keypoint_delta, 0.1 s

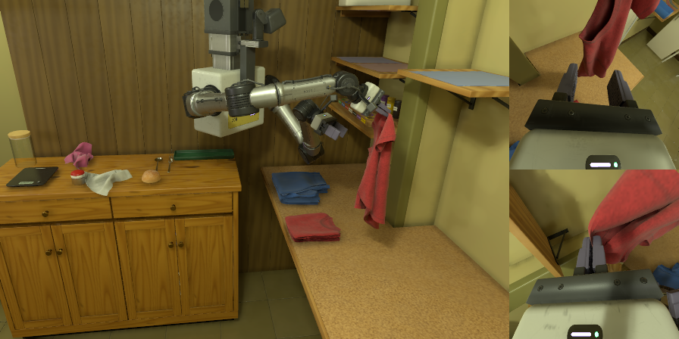R 433 298 1213, 85 53 8, -52 85 -9, 3. L 330 424 1363, 72 37 -59, -61 -7 -79, 50. Base. Camera 891, 1 39 92, 100 -2 0

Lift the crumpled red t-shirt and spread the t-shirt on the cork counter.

R500500500498503499502496500 L514531500493493493498492489
